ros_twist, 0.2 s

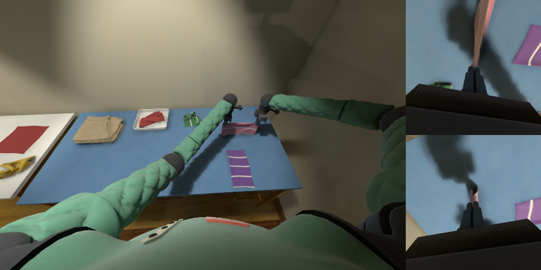R 791 -450 936, 5 -1 -100, -100 7 -5, 2. L 805 -218 936, 4 -1 -100, -100 7 -4, 2. Base. Camera 141 -13 1667, 61 -4 -79, -6 -100 0

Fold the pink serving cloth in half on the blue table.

right_twist: {linear: {x: -0.123, y: 0.067, z: 0.082}, angular: {x: -0.01, y: -0.14, z: -0.43}}
right_gripper: {position: 0.004}
left_twist: {linear: {x: -0.037, y: 0.055, z: 0.081}, angular: {x: -0.02, y: -0.18, z: -0.57}}
left_gripper: {position: 0.000}
cmd_vel: {linear: {x: 0.000, y: 0.000}, angular: {z: 0.00}}
